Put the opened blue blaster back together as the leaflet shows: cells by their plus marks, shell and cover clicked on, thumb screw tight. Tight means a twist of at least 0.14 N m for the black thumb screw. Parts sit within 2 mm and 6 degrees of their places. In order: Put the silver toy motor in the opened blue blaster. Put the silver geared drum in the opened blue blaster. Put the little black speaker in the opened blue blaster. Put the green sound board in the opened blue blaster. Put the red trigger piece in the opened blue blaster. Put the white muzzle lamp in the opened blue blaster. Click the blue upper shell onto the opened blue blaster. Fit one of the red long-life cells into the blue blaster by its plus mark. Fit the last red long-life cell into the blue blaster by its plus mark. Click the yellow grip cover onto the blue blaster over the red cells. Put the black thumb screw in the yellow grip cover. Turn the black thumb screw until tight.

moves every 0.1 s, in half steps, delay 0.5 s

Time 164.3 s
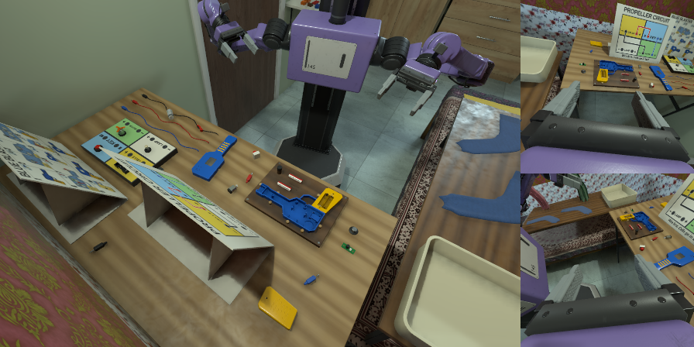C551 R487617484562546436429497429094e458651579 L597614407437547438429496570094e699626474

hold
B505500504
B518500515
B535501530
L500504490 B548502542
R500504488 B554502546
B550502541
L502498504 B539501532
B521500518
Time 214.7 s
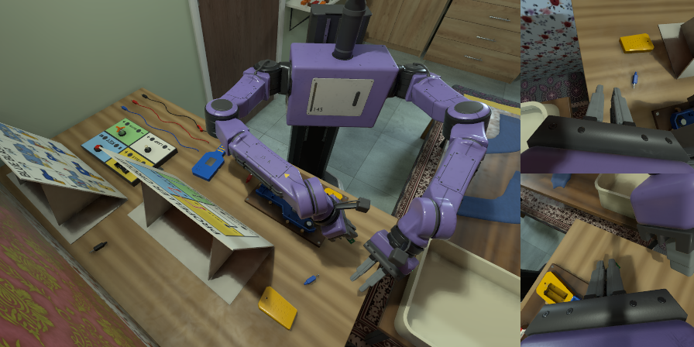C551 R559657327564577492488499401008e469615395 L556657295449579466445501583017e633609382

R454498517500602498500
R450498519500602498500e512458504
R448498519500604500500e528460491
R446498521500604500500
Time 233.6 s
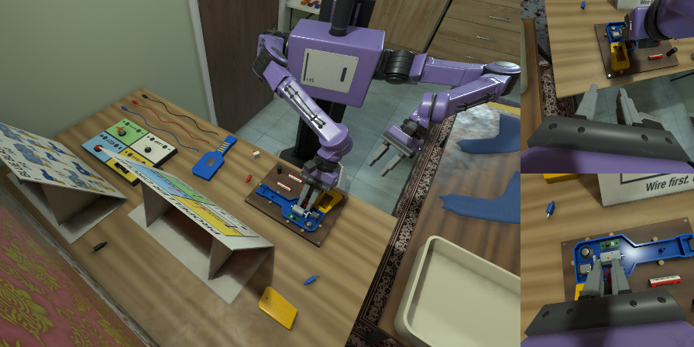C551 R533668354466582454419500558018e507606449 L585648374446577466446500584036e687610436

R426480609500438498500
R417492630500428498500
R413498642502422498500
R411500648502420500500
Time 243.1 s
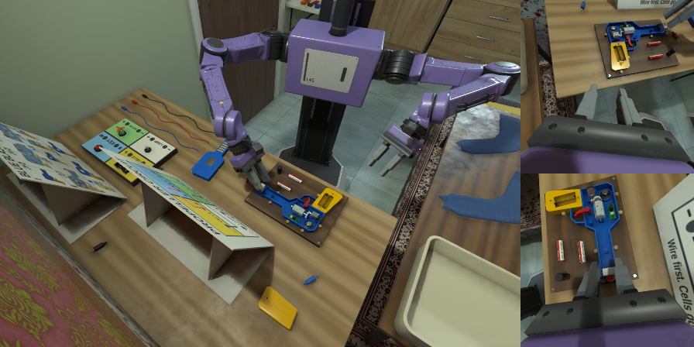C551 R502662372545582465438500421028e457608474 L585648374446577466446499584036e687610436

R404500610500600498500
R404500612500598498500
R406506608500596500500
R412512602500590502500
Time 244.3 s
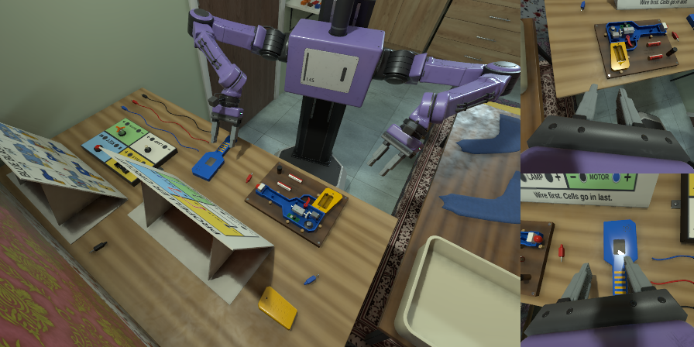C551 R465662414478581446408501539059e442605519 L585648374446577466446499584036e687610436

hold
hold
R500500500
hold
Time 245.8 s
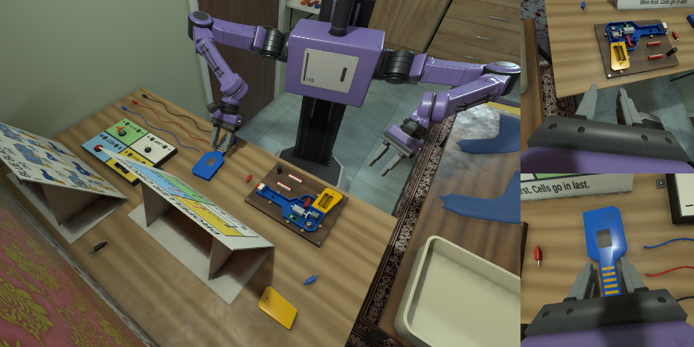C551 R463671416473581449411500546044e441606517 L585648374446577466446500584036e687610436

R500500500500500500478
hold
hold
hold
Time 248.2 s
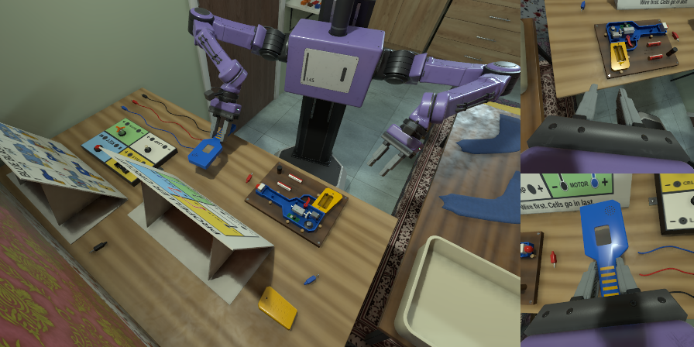C551 R463658416474582448411500545033e442603519 L585648374446577466446500584036e687610436

R626498373498408498500
R628498373496406498500
R628498375496406498500
R626500377496408498500
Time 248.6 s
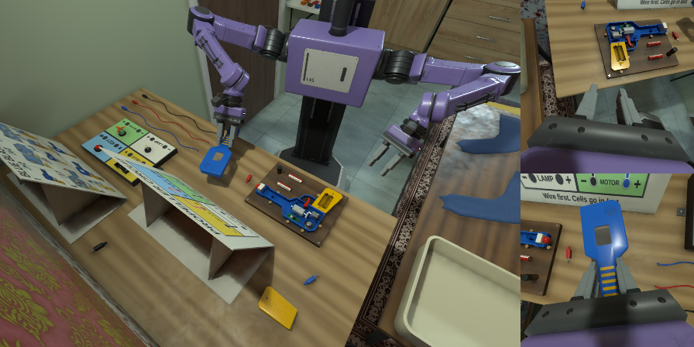C551 R474658404488582444402499520033e445598507 L585648374446577466446500584036e687610436

R620502384498412498500
R606508398498422496500
R588512418498434496500
R563518443498452496500
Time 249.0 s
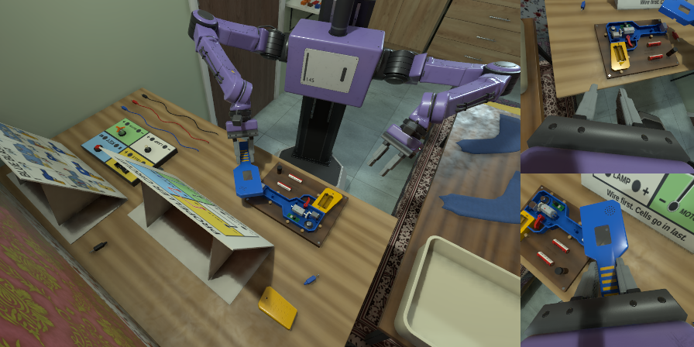C551 R493658385516583446404500471033e451599487 L585648374446577466446500584036e687610436

R541518465496470498500
R520516482498484498500
hold
hold
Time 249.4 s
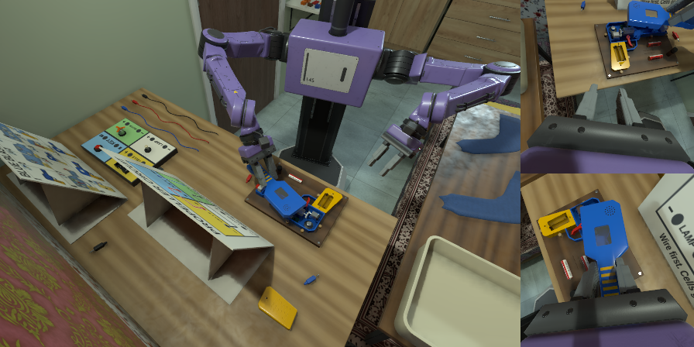C551 R511659366540582460428500431033e465607466 L585648374446577466446500584036e687610436

hold
hold
hold
hold
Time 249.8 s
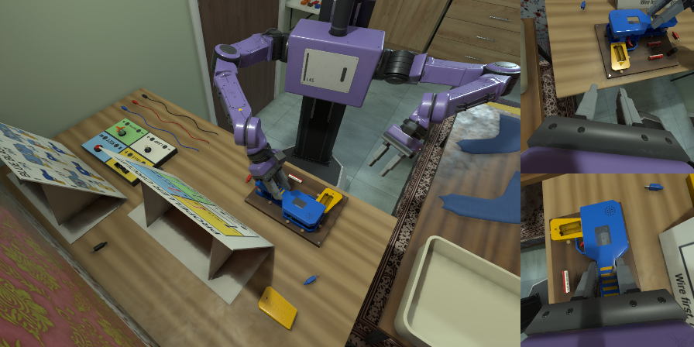C551 R518662360547581466441500419033e471611460 L585648374446577466446500584036e687610436

R502504500
R502510500498500500500
R502518500
R500524500
R500524502
R500520500
R500512500
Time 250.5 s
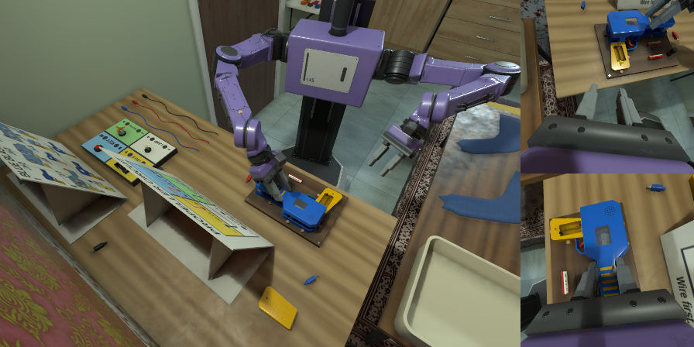C551 R518662360548581467442501419033e471612460 L585648374446577466446500584036e687610436

R500506500
hold
hold
hold
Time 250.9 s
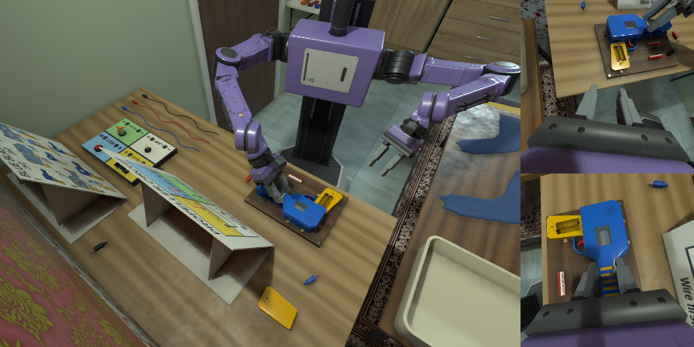C551 R518666360548581466442500419033e471614460 L585648374446577466446500584036e687610436

R500504500
R500506500
R500512500
R500516500
R500518500
R500522500
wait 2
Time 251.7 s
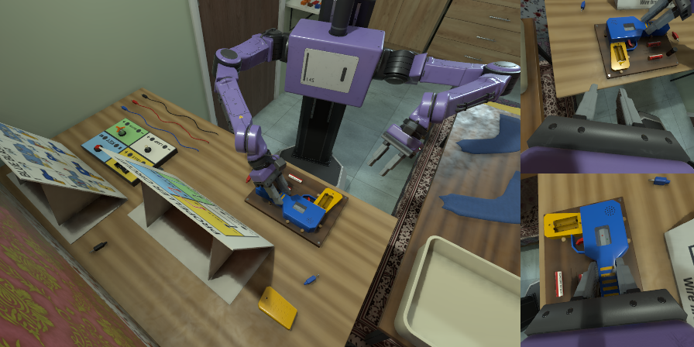C551 R518667360548581466442500419033e471614460 L585648374446577466446500584036e687610436

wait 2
R500518500
R500514500
R500506500
R500500500
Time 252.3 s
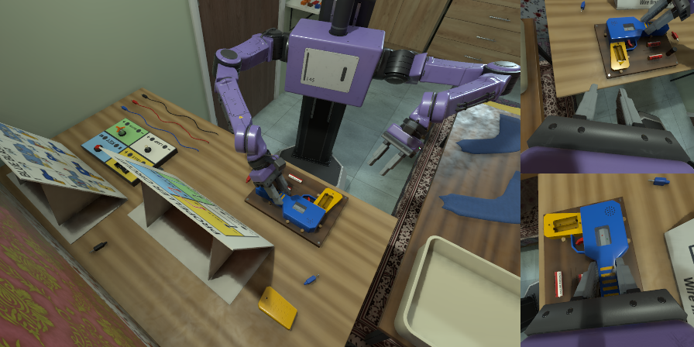C551 R518667360548581465442500419033e471614460 L586648374446577466446500584036e687610436

R500496500
R500494500
hold
hold
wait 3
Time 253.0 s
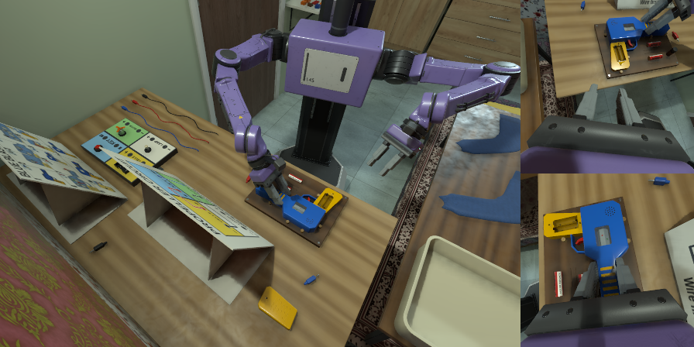C551 R518667360548581466442500419033e471614460 L585648374446577466446500584036e687610436

hold
hold
R502496502
hold
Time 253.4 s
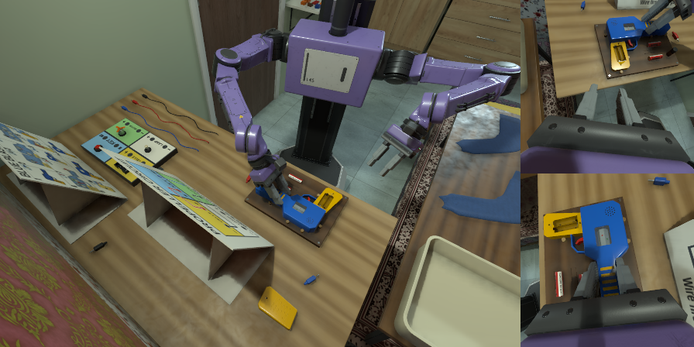C551 R518666360547581466442500419033e471614460 L585648374446577466446500584036e687610436

hold
R500498502500500500500
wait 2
R500500500
R500504500
hold
R500504502500500500514
R500502502500500500511
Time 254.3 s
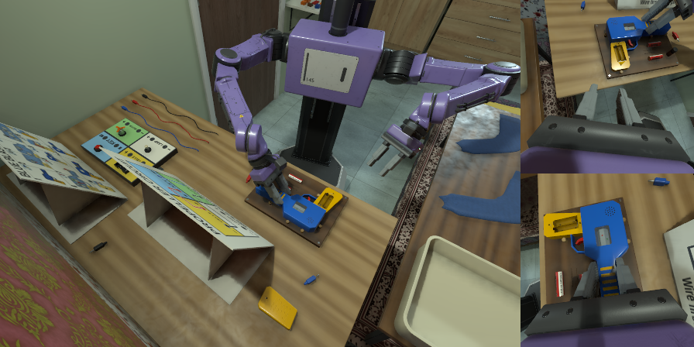C551 R518666360547581466442499419033e471613460 L585648374446577466446499584036e687610436

hold
hold
hold
hold
hold
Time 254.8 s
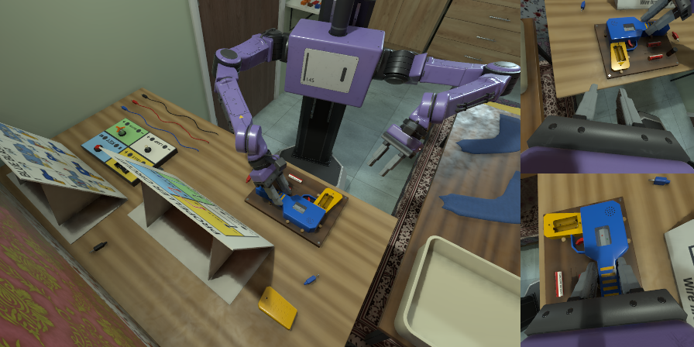C551 R518667360547581466442500419047e471614460 L585648374446577466446500584036e687610436

R500498500 L486502500498508500486
R500494500 L468504501498516500500
R500484500 L436510499498532500500
R498474502 L406514500500548502500
R494464510500504500500 L374520501500566502500
R488458524500508500500 L350522501500578502500
R477458548500518502500 L334524503498586504500
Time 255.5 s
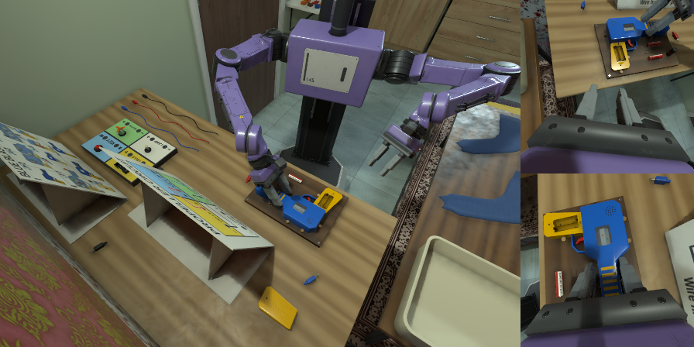C551 R518667360547581466442500419044e471614460 L585648374446577467447500585023e686609435

R465460575502528502500 L328524505498590506500
R454464603504540504500 L328526505500590506500
R447466627506546504500 L332528505500590506500
R441470641506552504500 L350530507502580506500
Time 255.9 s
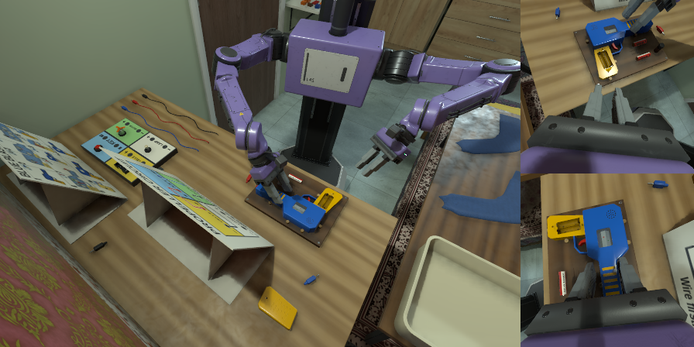C551 R518663361547581466441500419044e469611461 L570651374439577482471500596022e673602424

R439474645508552504500 L372532507502570506500
R443478635508550502500 L406532508502550506500
R452480619508542502500 L438528505500534504500
R464484591506532502500 L466522503
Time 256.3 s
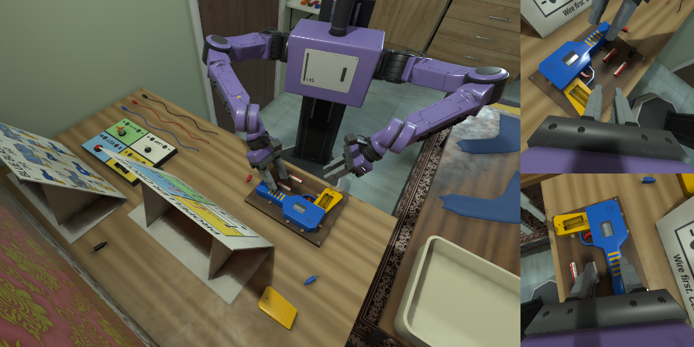C551 R512656373540582459429499430044e458603475 L544655374437577513519500598022e646605409

R475490563504522502500 L486514498498508502500
R485496536504514502500
hold
hold
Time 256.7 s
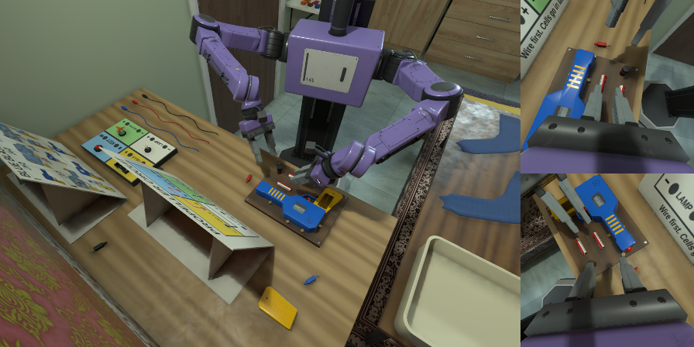C551 R503652395526584452412500452044e448597496 L524660375444575536554499584022e620612405

hold
hold
hold
L500508500
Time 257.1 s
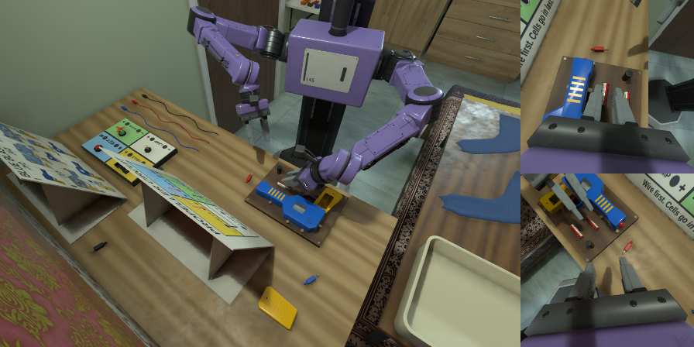C551 R499650405519585451407500463044e446597504 L521662375446575539559500581022e617613405

L500516500
L500530500
L500538500500498500500
L500538500
L500532500
L500520500
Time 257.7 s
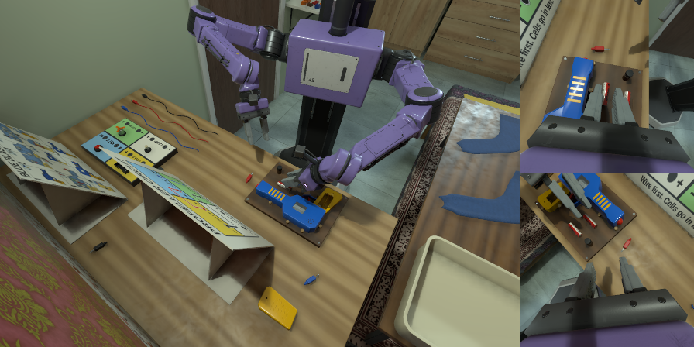C551 R499650405519585452407500464044e446597504 L521663375446574539558500581022e617614405

hold
hold
hold
L500500500500500500489
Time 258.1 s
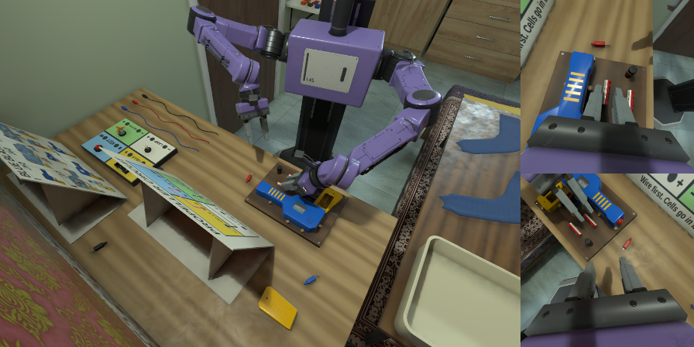C551 R499650405519585452407500464044e446597504 L521668375445574538558500582022e617617405

hold
hold
hold
L500500500500500500497
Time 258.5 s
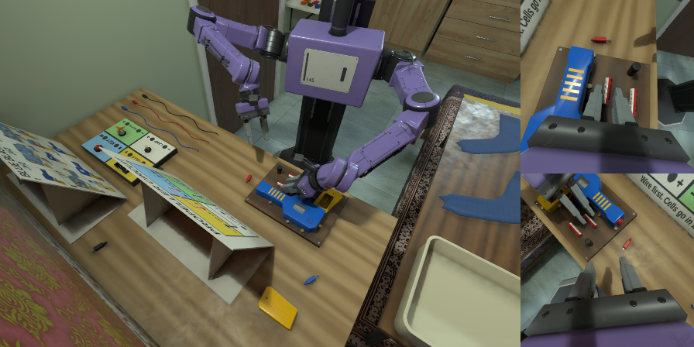C551 R499650405519585452407500464044e446597504 L521670375445574538558500582022e617617405

L500500500500500500497
L500500500500500500497
L500500500500500500497
L500500500500500500497
L500500500500500500497
L500498500500500500497
L500492500500500500497
L500480500500500500497
L500456500500500500497
L502436500500500500497
L502430500500500500497
L500440502500500500506
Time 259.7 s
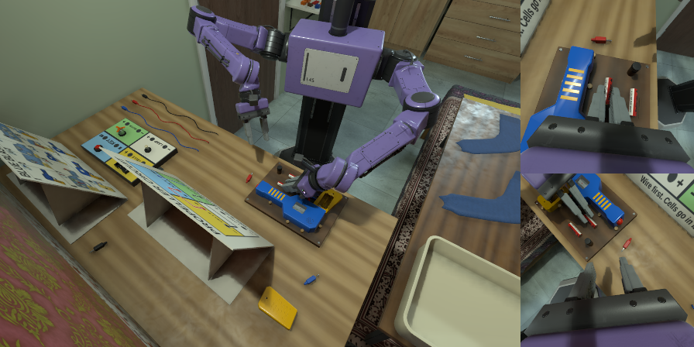C551 R499650405519585452407500464044e446597504 L521670375445574538558500582013e617617405

L500462502
hold
L500494500
hold
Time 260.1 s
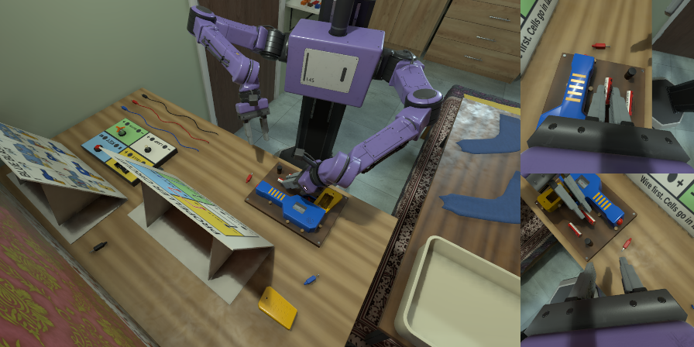C551 R499650405519585452407500464044e446597504 L521664375445575538558500582013e617615405

hold
hold
L504500498500492498500
L510500494500482498500
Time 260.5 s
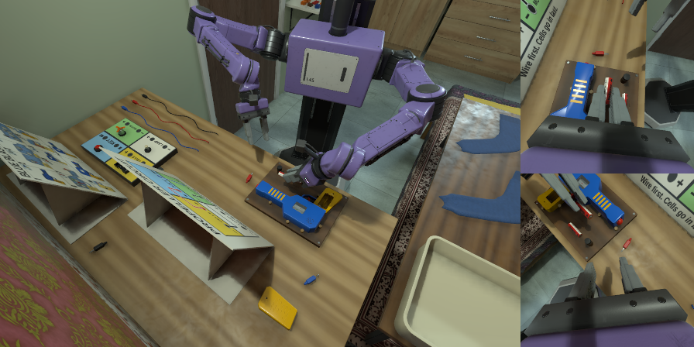C551 R499650405519585452407500464044e446597504 L521657375445575538558500582013e617611405

L522498488498462494500e560474501
L534496481496444492500
L546494475496422488500
L555496471496408486500
L561494469498400486500
L565494469500396486500
